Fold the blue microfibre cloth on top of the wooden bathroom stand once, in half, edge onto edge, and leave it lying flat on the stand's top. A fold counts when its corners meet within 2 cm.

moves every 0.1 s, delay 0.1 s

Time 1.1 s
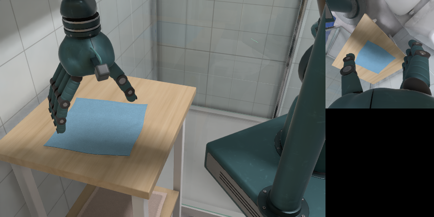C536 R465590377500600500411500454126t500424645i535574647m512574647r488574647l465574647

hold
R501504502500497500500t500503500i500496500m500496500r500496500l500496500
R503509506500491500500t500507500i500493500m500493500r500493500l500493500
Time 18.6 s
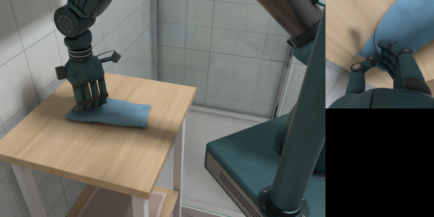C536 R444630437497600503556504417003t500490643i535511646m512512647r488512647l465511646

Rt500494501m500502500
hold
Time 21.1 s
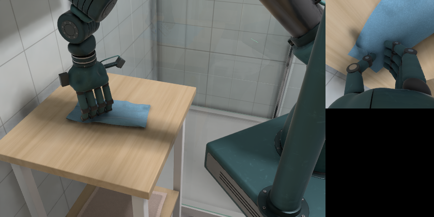C536 R447632432498600503557504418021t500480644i535519646m512519646r488519646l465519646

R495502508499500499500t500487500i500521499m500520499r500520499l500520499
R495502508t500486500i500520499m500520499r500520499l500520499
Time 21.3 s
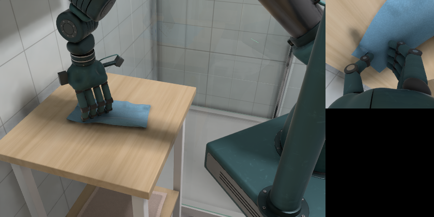C536 R446632433498600503557504418038t500474645i535530646m512529646r488529646l465530646

R495502509t500486500i500519498m500519498r500519498l500519498
R495502508t500486500i500518498m500518498r500518498l500517498
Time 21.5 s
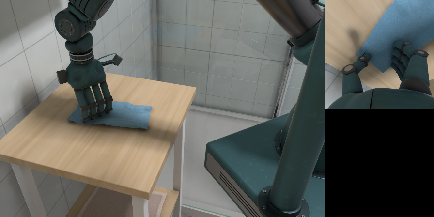C536 R445632435499600502557503418056t500467644i535542645m512541645r488541645l465542645

R495502508t500484500i500516498m500516498r500517498l500516498
R494501508t500480499i500513499m500515499r500515499l500506501
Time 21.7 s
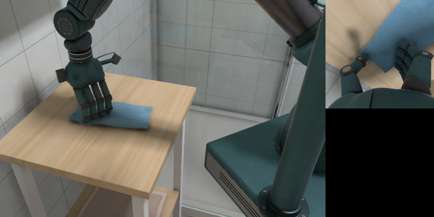C536 R444632437499600502557502418073t500461645i535552644m512552644r488552644l465552644

R495501508t500477498i500501502m500502502r500510500l500500502
R496501506t500479498i500495503m500495503r500500502l500495503
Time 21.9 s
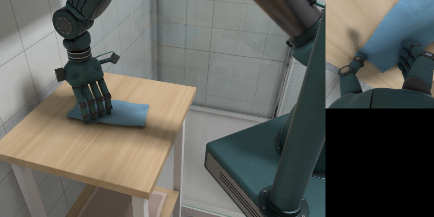C536 R443632438499600502557503418090t500453645i535561643m512561643r488561643l465560644

R497501505t500483497i500492503m500491503r500493503
R498502503i500493502m500492502r500491502
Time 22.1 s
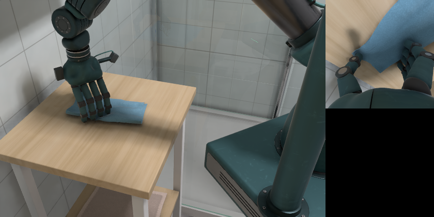C536 R442632439499600502557503418102t500443644i535561645m512561645r488565644l465558645

Rt500491498i500494502m500493502r500493502
R499503501500500501500t500506501i500496501m500496501l500497500
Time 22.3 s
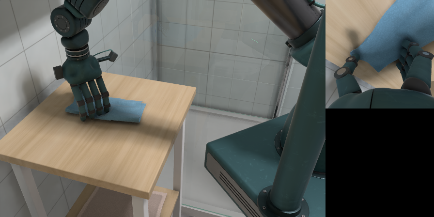C536 R442632440499600502557502418103t500438643i535557646m512557646r488560646l465556646

Rt500516503i500495501m500495501r500495501l500495501
Rt500523503i500493501m500494501r500494501l500493501
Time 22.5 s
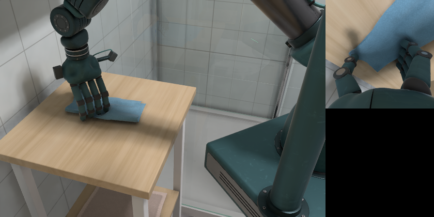C536 R442632440500600501557501418101t500436643i535555647m512555647r488557647l465555647

hold
Rt500512500
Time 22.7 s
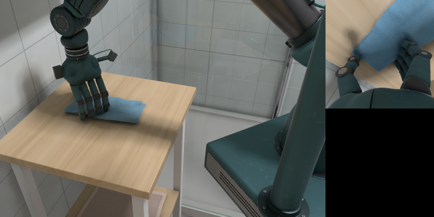C536 R442632440500600501557501418090t500446645i535555647m512554647r488554647l465551647

Rt500504500i500496500m500496500
Rt500499500m500497500r500499500
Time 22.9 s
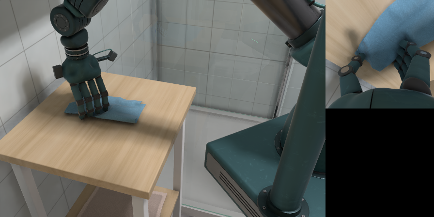C536 R441632440499600501557501418080t500454646i535552647m512552647r488552647l465549648

Rt500497500
Rt500496499l500500499
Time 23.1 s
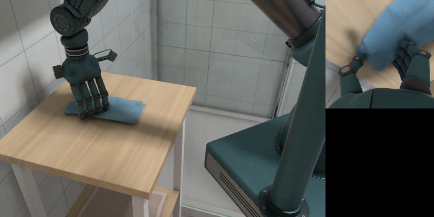C536 R442632440499600501557501418079t500455646i535552647m512551647r488552647l465548648

hold
Rt500497499r500499499
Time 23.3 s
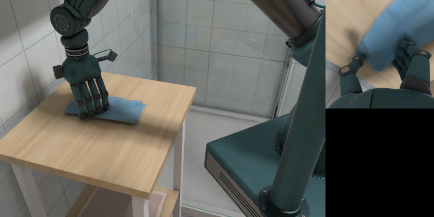C536 R442632440499600501557501418080t500453646i535551647m512551647r488552647l465548647

hold
R500501501t500498500
R500491501t500497500i500498500m500499500l500501500
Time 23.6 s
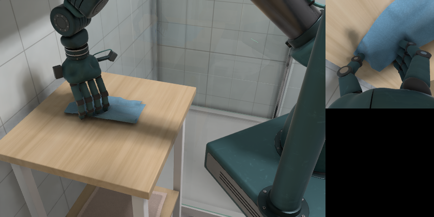C536 R442632440500600501557501418082t500451645i535552647m512551647r488551647l465548647

R503480501501501501500t500496500i500501500m500501500r500501500l500503500
R512469501501505501500t500495500i500503500m500503500r500502500l500505500
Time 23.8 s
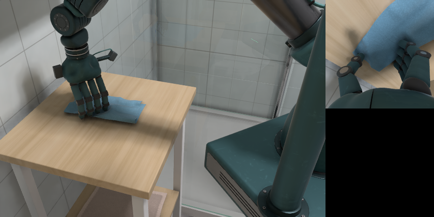C536 R442631440499600501557502418082t500450645i535550647m512550647r488551646l465548647

R521467503500510500500t500497499i500502500m500502500r500501500l500503500
R529475505500514500500t500494499i500504500m500504500r500504500l500505500
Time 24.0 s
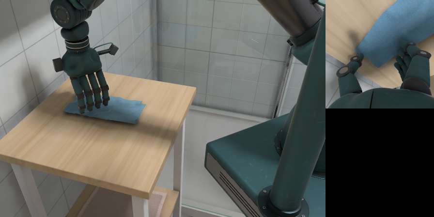C536 R443625441499600502554502416085t500448645i535551647m512551647r488552646l465551647

R534485506499517500500t500492500i500507500m500507500r500507500l500507500
R537491507499517500500t500489500i500510500m500510500r500510500l500510500
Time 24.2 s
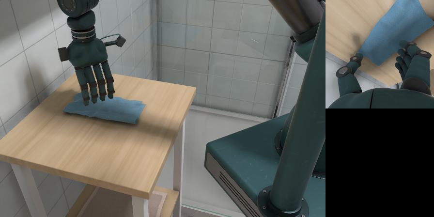C536 R449619442499600502546502411088t500446644i535553647m512553647r488553646l465553647

R538491508499517500500t500487500i500511500m500511500r500511500l500511500
R539489507500517500500t500489500i500510500m500510500r500509500l500510500
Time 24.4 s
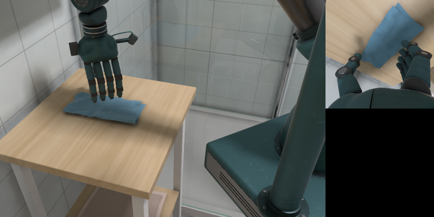C536 R454618443499600502538502408096t500443645i535557647m512557647r488557647l465556647

R539487507500517500500t500488500i500508500m500508500r500511500l500510500
R541485508499517499500t500490500i500507500m500509500r500506501
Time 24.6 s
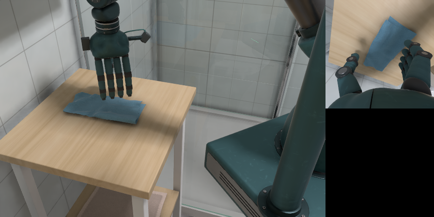C536 R464615444498600501524502403113t500434645i535565647m512565647r488565647l465565647

R541484508499517499500t500493500i500506500r500506500l500506500
R538485507500516500500t500496500l500503500
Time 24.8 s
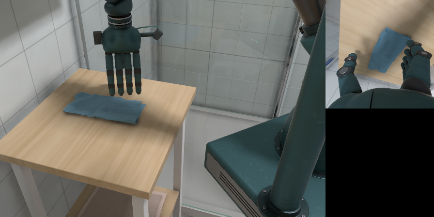C536 R472613446499600501513501401125t500428645i535570647m512571647r488571647l465571647

R531488505500512500500
R518493503500507499500
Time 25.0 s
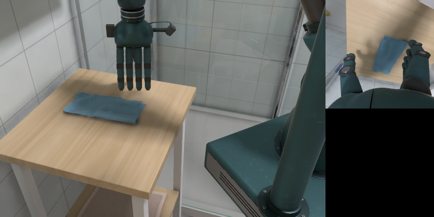C536 R480609448499600501501501400126t500425645i535574647m512574647r488574647l465574647

R507497502
hold
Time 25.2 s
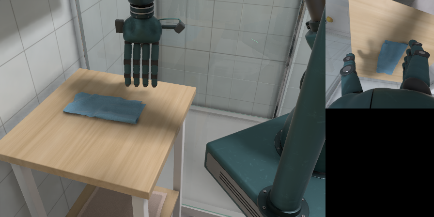C536 R484608448499600501495501400126t500424645i535574647m512574647r488574647l465574647

R500500500
hold
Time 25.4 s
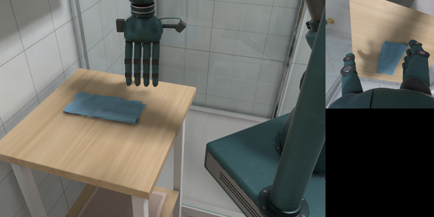C536 R484607448499600501495501400126t500424645i535574647m512574647r488574647l465574647

hold
hold
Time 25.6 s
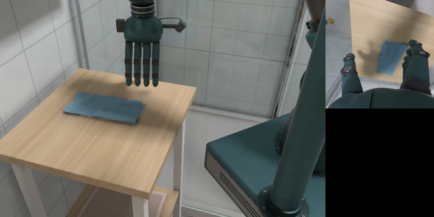C536 R484608448500600501495501400126t500424645i535574647m512574647r488574647l465574647

hold
hold
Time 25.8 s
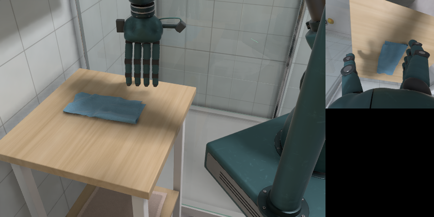C536 R484608448500600501495501400126t500424645i535574647m512574647r488574647l465574647

hold
hold
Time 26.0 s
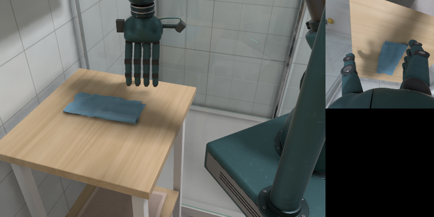C536 R484608448500600501495501400126t500424645i535574647m512574647r488574647l465574647

done
